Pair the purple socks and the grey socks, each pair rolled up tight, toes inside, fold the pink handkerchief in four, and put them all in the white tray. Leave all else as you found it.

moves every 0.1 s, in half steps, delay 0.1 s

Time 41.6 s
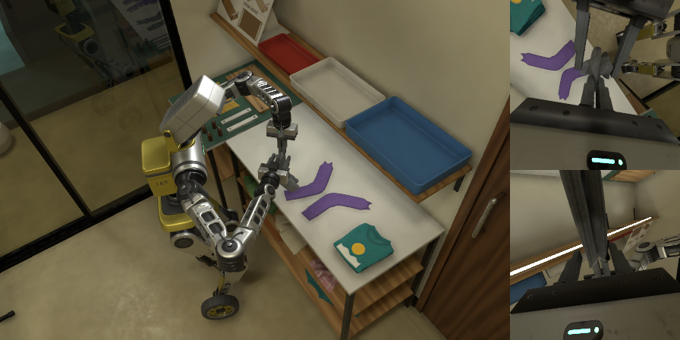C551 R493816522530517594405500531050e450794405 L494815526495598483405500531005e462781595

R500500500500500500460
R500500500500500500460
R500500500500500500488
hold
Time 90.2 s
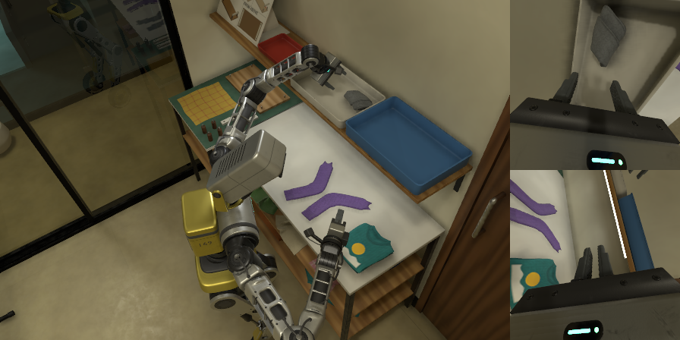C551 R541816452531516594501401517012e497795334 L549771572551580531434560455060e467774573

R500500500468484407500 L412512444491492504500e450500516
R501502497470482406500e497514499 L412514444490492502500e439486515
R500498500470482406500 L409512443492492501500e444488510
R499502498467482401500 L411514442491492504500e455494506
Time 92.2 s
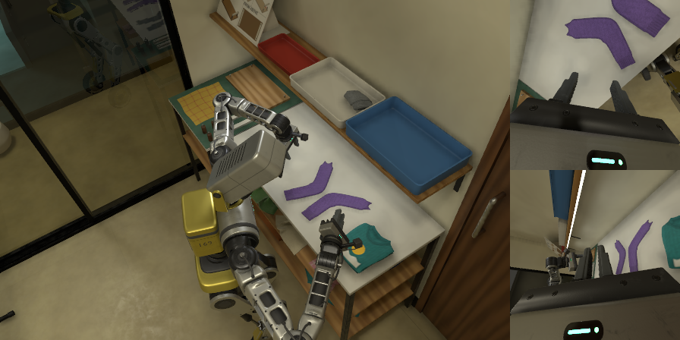C551 R541816452531517594563570467012e496800334 L505847551518596520445527421060e437798583

R500500500470482406500e503466503 L528590532500492480500e485514500
R500500500470482406500e504456505 L536584535502492478500e494512500
R502500499469482405500 L549570540506492482500e522506502
R500502500468484407500 L566552544510490492500e559496501
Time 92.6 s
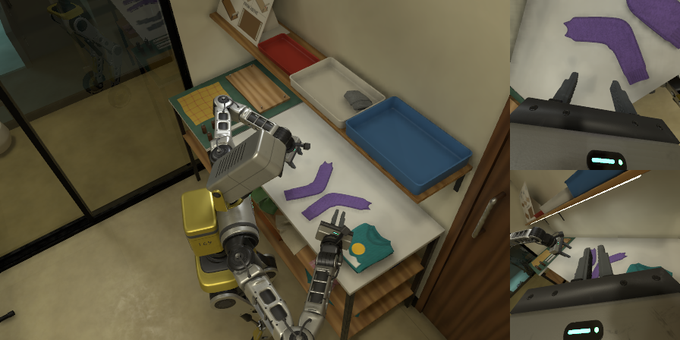C551 R541816452531516594595502469012e497794335 L512867558528593522454533418060e437800583

R502500499470484406500 L578538548513488499500e588486498
R502500499470484406500 L586528551515488505500
R500500500470484406500 L584526550514488507500
R500502500470484406500 L583522548514488507500
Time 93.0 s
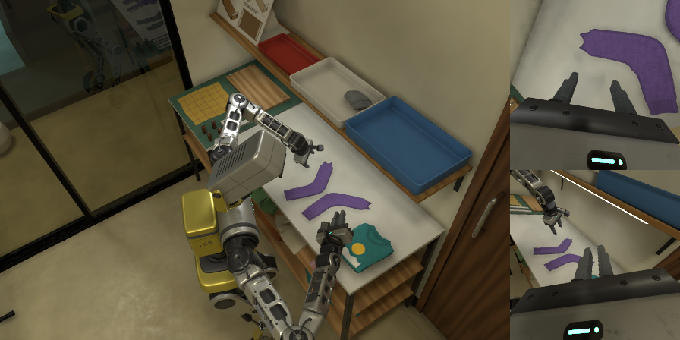C551 R541815452531516594572432488012e497795334 L529876569525591533461541418060e458798581

R500500500468482407500 L569516541511490506500
R500500500468482407500 L548510528509492505500
R498500501470484406500 L528506514505496502500
R500500500470484406500 L513500505
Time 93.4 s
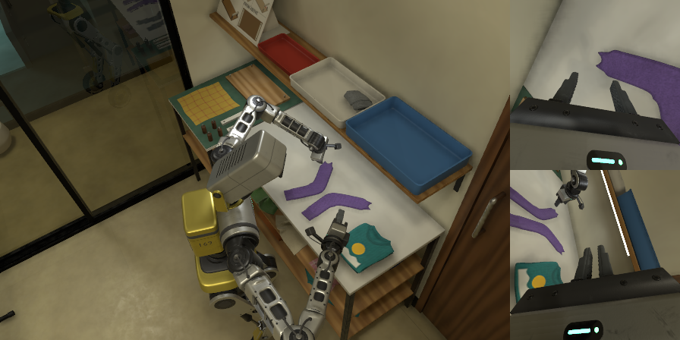C551 R541816452530517594509402515012e497794334 L542880576518589542464545418060e471799576

R500498500469482405500
R500500500469482405500
R500502500470484406500
R500500500470484406500
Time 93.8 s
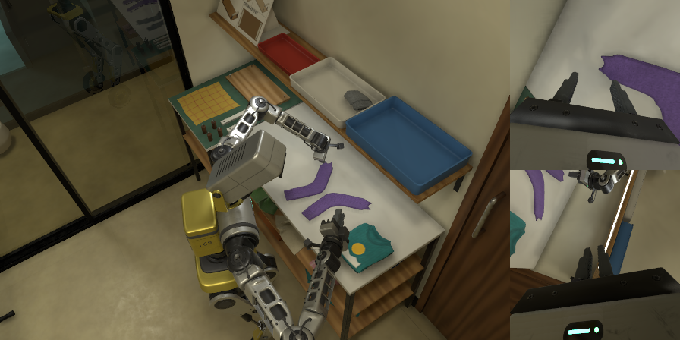C551 R541816452530517594440427532012e497795334 L543880577518589542464546419060e471799576

R500498500471484410500
R502500499472486418500
R499502498476488428500e501482502 Le500502500
R500500500486492456500
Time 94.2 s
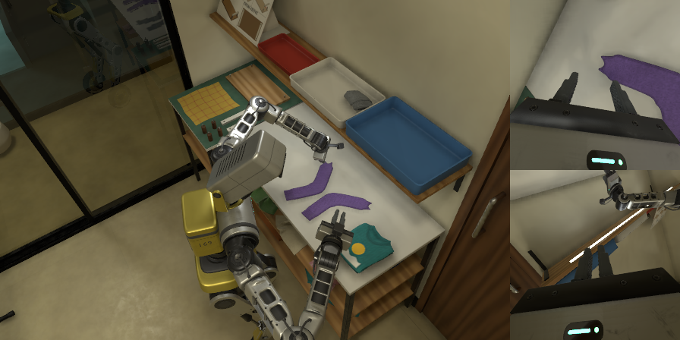C551 R541816452531517594407487533012e497794335 L543879577518589542464546419060e471800576

hold
hold
hold
L500512500491498504485
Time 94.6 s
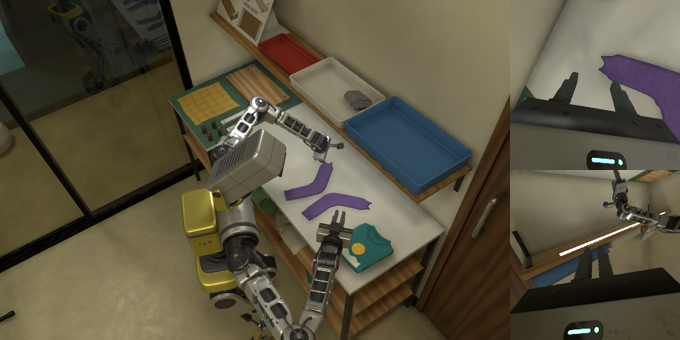C551 R541816452531516594405500531012e497793335 L543880577518589542464546419060e471800576

L498528501480498508500
R500500500 L498546501465496515500
L496560500454496519500
L497558499453496517500
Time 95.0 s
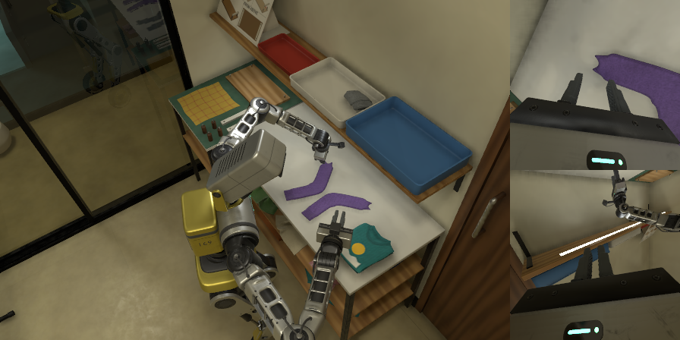C551 R541816452531517594405500531012e497793335 L542887577509597524463526411045e474804575

L499548498462496514500
L499534498477498507500
L499522498491500504500
L500514500
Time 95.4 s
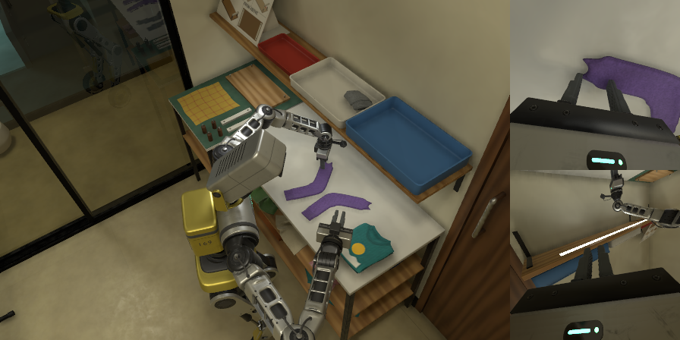C551 R541816452531517594405500531012e497793335 L542897577500600500464500407045e478810572

L500508500
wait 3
L498504501
hold
hold
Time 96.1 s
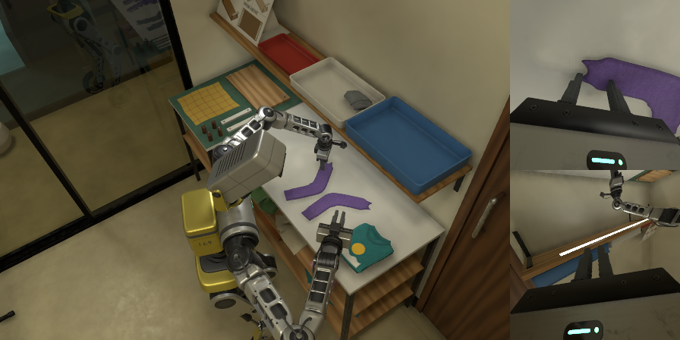C551 R541816452531516594405500531012e497793335 L542898577500600500464500407045e478810572

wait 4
L500504500500500500490
L500504500500500500490
L498504501501500502490
L498504501503500501490
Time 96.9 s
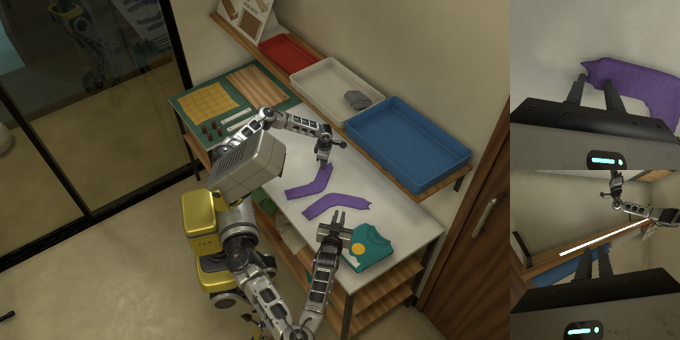C551 R541816452531516594405500531012e497793335 L542898577500600500464499407025e478810572

L499504503502500499490
L499504503500500500490
L498504501500500500490
L500504500500500500492
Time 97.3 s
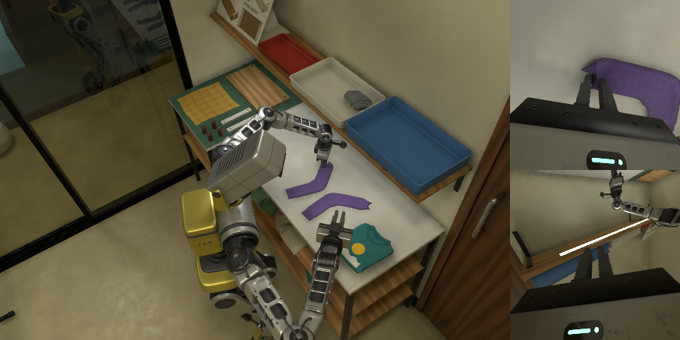C551 R541816452531516594405500531012e497793335 L542898577500600500464500407011e478810572

L500504500500500500495
hold
L498504501
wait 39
L498500501
L498494501503500501500
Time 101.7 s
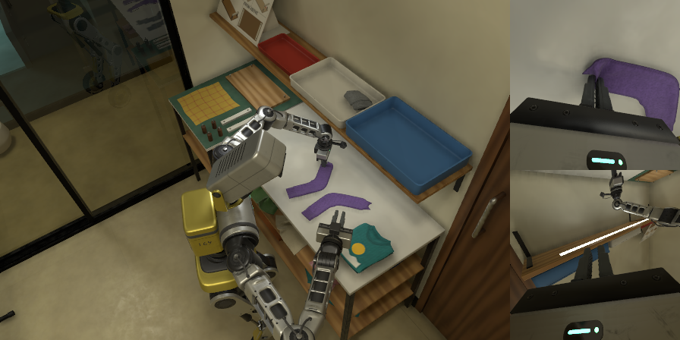C551 R541816452531516594405500531012e497793335 L542898577500600500464500407004e478810572

L491480495506500498500
L482464482510500492500
L468456470514500488500
L456456456521500483500
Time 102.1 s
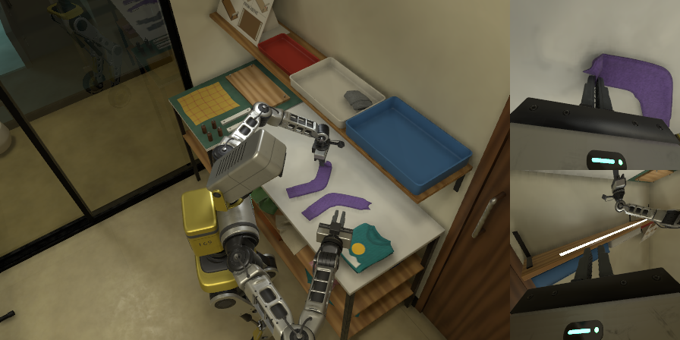C551 R541816452531516594405500531012e497793335 L538891573506600507464509407004e470805577

L445456447526500480500
L443452441528500478500
L446446442523500477500
L454438448516500482500
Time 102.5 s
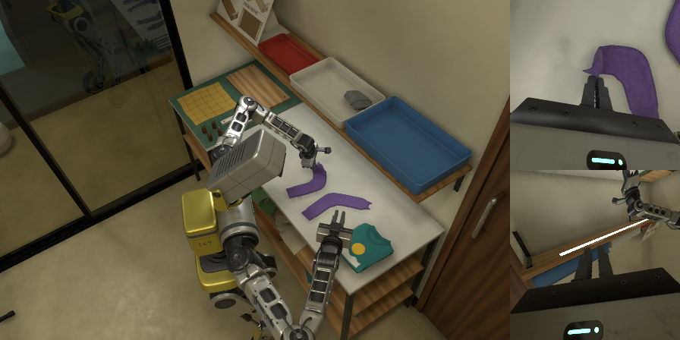C551 R541816452531516594405500531012e497793335 L525880561522594526468532411004e456801581

L464428456507502486500
L474416463499502492500e461480505
L480408467491502495500e464480502
L485404469488502496500e466484501
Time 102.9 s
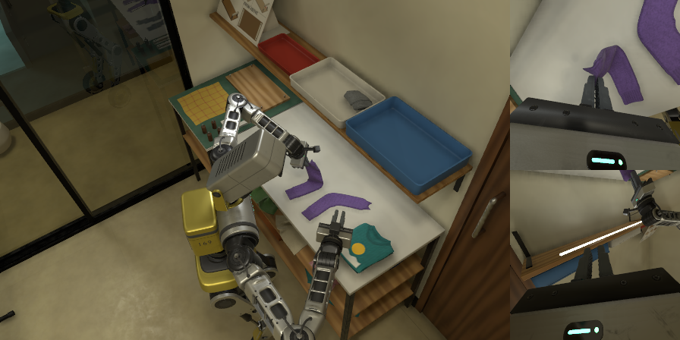C551 R541816452531516594405500531012e497794335 L519862552531591526470536412004e447798583

L485406469488500496500e472486501
L485408469486498497500e482486499
L488418466481488497500e493486499
L490432461476474495500e503486497
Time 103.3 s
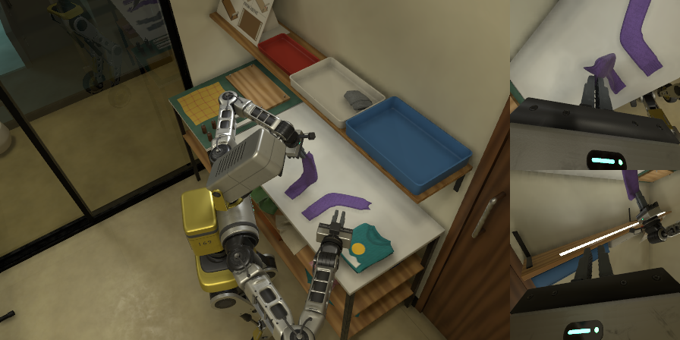C551 R541816452531516594405500531012e497794335 L516842545533593517475526407004e443795583

Re501490502 L496446458471460493500e512482497
L499458455465448493500
L499464455463442494500
L499464455463442494500
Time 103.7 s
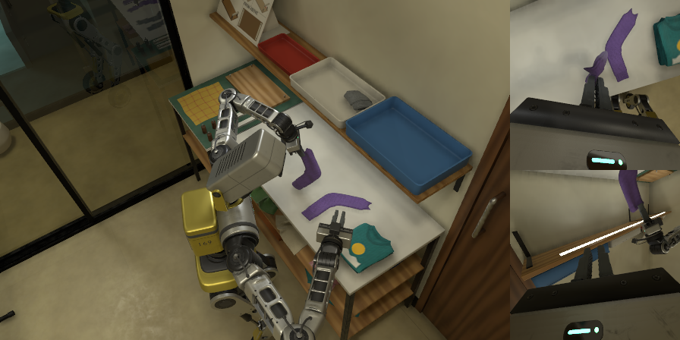C551 R541816452531517594405500531012e497793335 L515831536534594506512502401004e445791582

L499462455464442496500
L499464455462440498500
L499464455462440498500
L499464455461442501500
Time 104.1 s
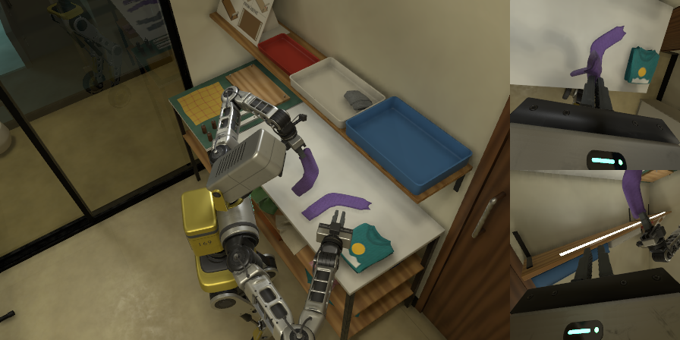C551 R541816452531517594405500531012e497793335 L514823526536593496554475419004e449788582

L499466457462444503500e511480495
L503472460465446504500e512476493
L508486466468454502500
L518512480476466499500
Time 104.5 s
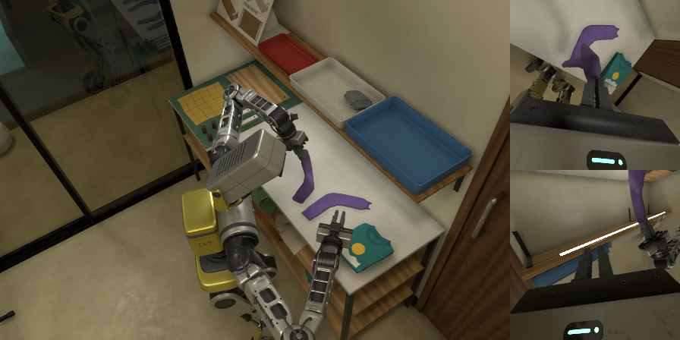C551 R541816452531516594405500531012e497794335 L515817517538591486580460455004e452784581

L529540492486480497500
L538560504493492499500
L541570509497498497500
L541574511498500496500
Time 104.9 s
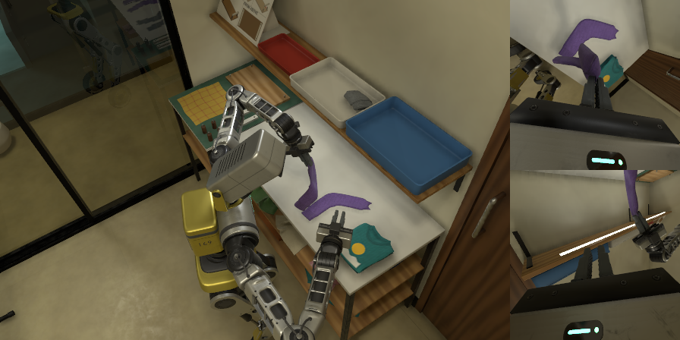C551 R541816452531517594405500531012e497794335 L523829517541590482583456467004e454788581

L544574512500502496500
L546574511500502496500
L544572512
L544572512499500498500e529512492
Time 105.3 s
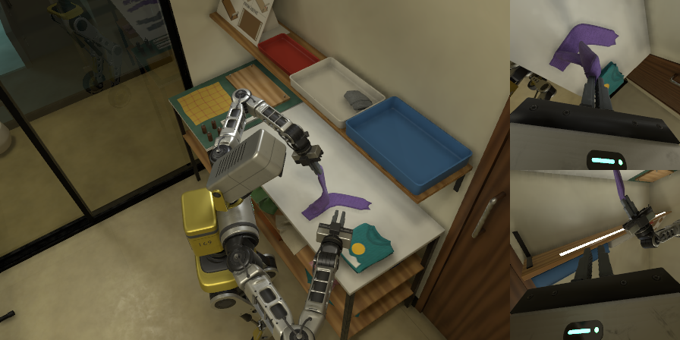C551 R541816452531517594405500531012e497794335 L532845519542589482582454466004e459793581

L547572513
L548570512
L548570510
L551568507
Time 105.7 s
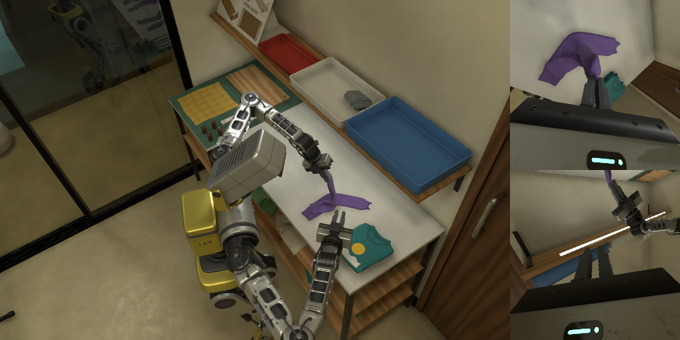C551 R541816452531517594405500531012e497794335 L543861521543589482582453466004e467797578

L552568500
L553566491503500501500
L554560484503500503500e563518465
L554556480e562518461
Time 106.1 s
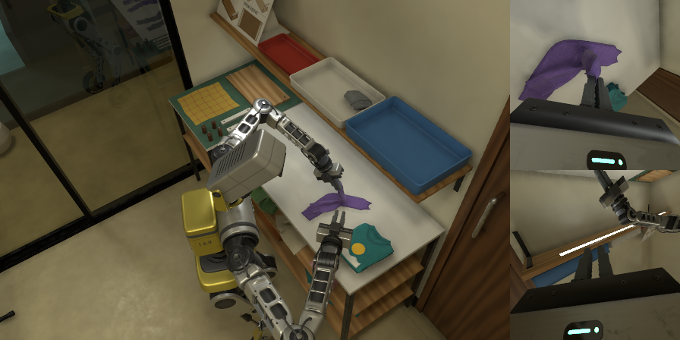C551 R541816452531517594405500531012e497794335 L555876520541589482583455466004e479802572

L546548481501500502500
L531534487
L518518492
hold
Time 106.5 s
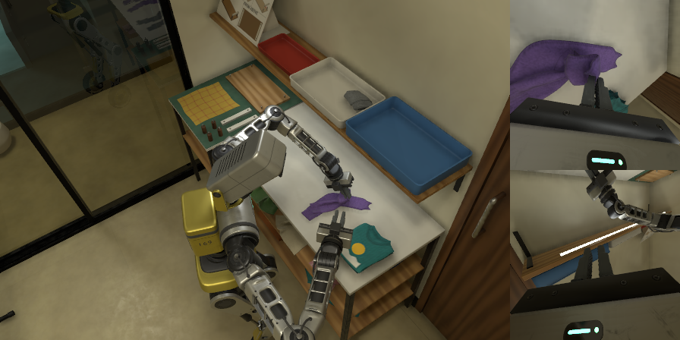C551 R541816452531517594405500531012e497794335 L562884516540590483583456466004e487806566

hold
L500500500
hold
L504504498502500506500
L510508498505500513500
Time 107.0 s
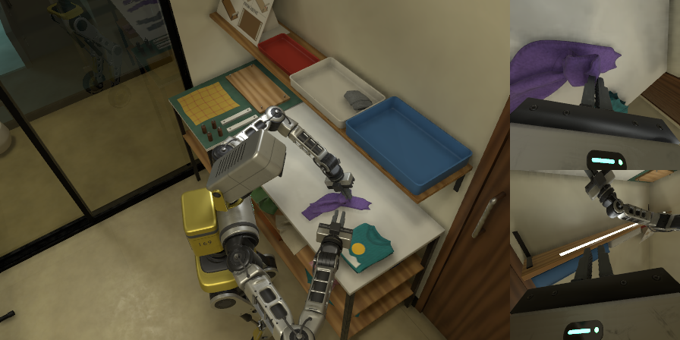C551 R541816452531517594405500531012e497794335 L562884516539590483584457466004e488806565

L518514497510500524500
L528524495516500539500
L534528492519500546500
L530526490517500541500
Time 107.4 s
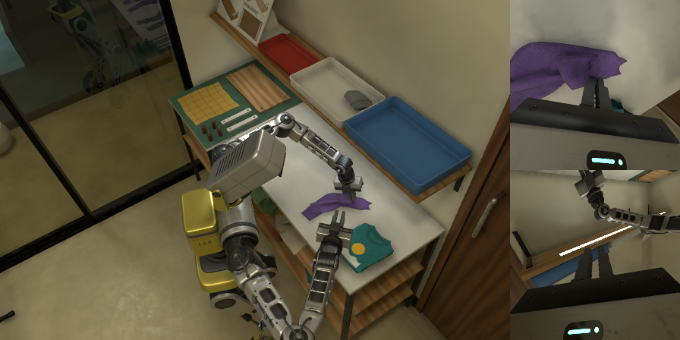C551 R541816452531517594405500531012e497794335 L568889515514599494591485462004e501808550

L525524492516500532500
L520524496512500523500
L517522495505498513500
L512518497502498506500
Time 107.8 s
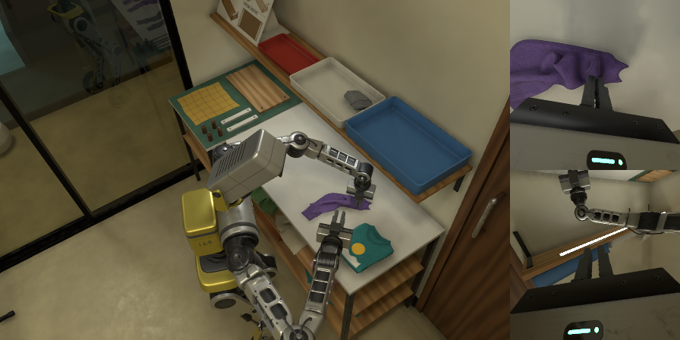C551 R541816452531517594405500531012e497794335 L573894513495600501592505462004e510815530

L506512500503500501500
L504506500
hold
hold
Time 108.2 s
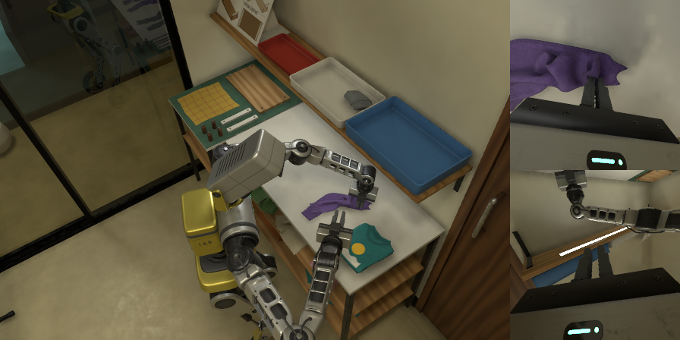C551 R541816452531517594405500531012e497794335 L574896513494600502592506462004e511817526

hold
L501500502500500500540
L500500500500500500540
L500500500500500500536
L500500500
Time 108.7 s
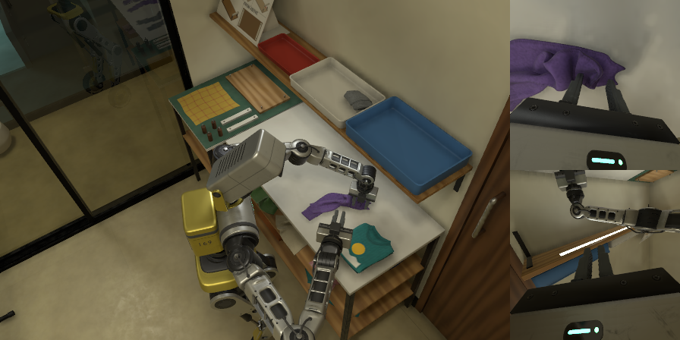C551 R541816452531516594405500531012e497794335 L574896513494600502592506462048e511817526

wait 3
L500502500
L503506501
L503508501
L502508499
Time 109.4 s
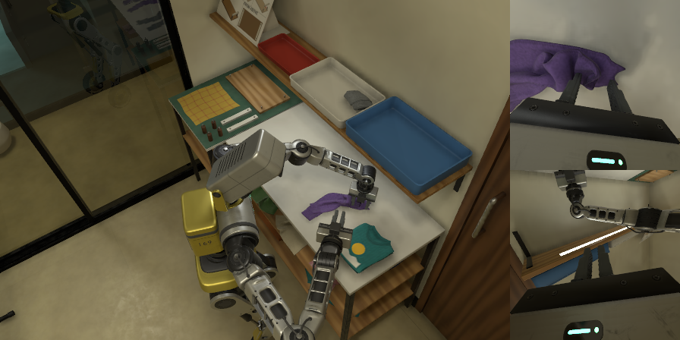C551 R541816452531517594405500531012e497794335 L574897513494600502592506462048e511817525

L502506499
L502504499
hold
hold
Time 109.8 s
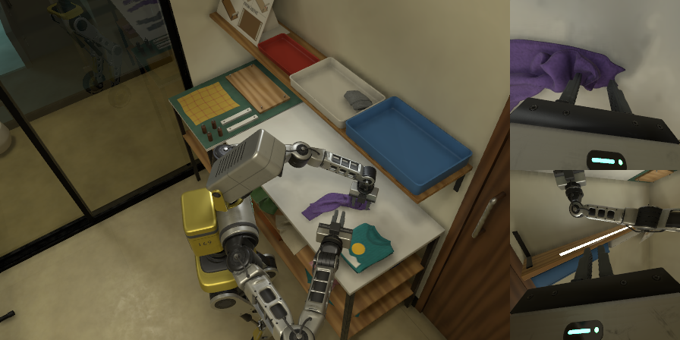C551 R541816452531516594405500531012e497794335 L574898513494600502592506462048e511818524

hold
R500500500500500500538 L498504501500500500460
L498504501500500500460
L500504500501500502463
hold
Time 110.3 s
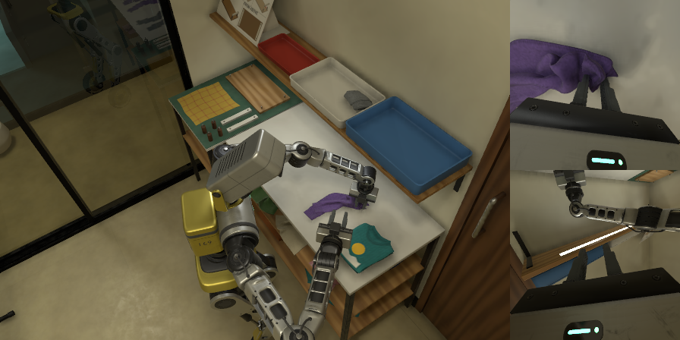C551 R541816452531516594405500531050e497794335 L574898513494600502592506462008e511818524

L500504500500500500500
hold
L498502501499500498500
L497494499498500494500
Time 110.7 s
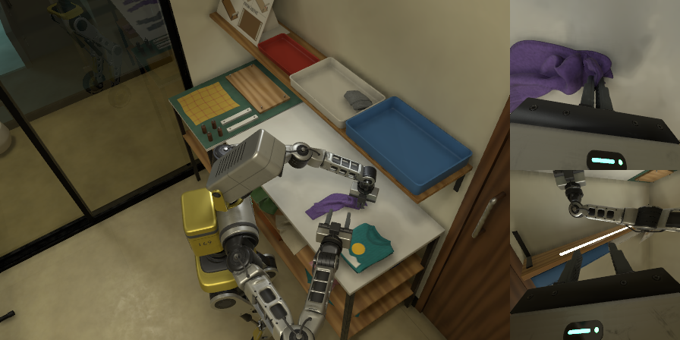C551 R541816452531516594405500531050e497794335 L574898513494600503592506462005e511818525

L492484497498500490500
L481476495498500486500
R500500500 L471472493499500483500
L464468491499500481500
